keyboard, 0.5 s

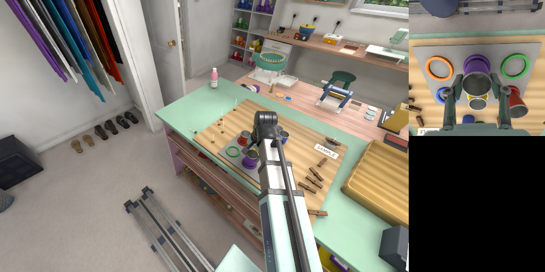R 230 633 453, 0 100 0, -73 0 69, 55. Base. Camera 724, 0 74 68, 100 0 0

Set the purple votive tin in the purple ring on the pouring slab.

> f12 x6
